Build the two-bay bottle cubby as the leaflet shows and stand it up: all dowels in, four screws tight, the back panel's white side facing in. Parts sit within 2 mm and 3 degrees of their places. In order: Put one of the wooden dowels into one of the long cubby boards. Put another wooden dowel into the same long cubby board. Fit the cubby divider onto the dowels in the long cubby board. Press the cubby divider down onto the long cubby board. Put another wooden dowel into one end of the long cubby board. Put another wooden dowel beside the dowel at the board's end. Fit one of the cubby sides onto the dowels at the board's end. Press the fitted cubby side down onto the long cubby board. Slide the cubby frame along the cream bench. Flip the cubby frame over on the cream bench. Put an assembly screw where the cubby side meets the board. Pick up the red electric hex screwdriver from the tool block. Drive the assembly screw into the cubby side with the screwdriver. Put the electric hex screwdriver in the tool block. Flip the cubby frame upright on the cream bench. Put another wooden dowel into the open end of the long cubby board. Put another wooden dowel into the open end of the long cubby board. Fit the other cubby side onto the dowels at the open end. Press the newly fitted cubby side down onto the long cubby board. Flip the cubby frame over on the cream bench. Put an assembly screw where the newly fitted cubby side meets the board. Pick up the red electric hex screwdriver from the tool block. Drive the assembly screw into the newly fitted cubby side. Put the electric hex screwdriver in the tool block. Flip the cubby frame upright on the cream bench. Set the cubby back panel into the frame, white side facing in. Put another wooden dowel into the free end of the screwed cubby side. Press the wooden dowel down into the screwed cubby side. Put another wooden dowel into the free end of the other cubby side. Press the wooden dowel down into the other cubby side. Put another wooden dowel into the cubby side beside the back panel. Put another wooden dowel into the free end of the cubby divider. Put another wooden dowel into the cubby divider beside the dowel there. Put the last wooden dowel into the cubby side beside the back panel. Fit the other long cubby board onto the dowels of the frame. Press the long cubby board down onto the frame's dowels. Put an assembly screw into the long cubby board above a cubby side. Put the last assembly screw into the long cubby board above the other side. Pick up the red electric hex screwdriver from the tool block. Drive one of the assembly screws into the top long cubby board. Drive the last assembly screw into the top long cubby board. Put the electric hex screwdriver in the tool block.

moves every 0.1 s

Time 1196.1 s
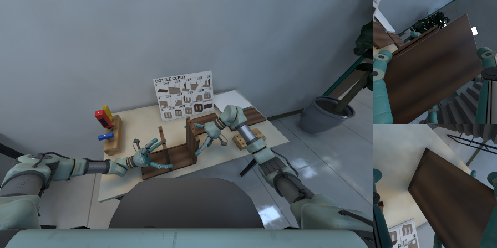C549 R515642345432571480432429480142t500400634i584553635m417557634e584615294 L474634331592472527473404492142t500589643i574452643m427450643e384594289 E500549

Rm494495499 Li502504500
Rm495494500 Lm497505500
R501497500i500499500m497496500 L499498498
R507492502 L490490496i501501500
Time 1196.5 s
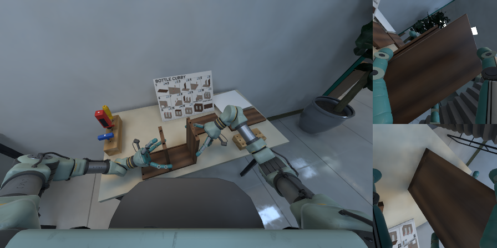C549 R516642346432571480432429480142t500399634i587551634m412551634e584615294 L473633331592472528473404492142t500589643i576455643m424456643e384594289 E500549

R514485504 L480482493
R520481506 L471474490502501500500
R520480506 L469470487503501501500
R515485504 L470468485505502501500
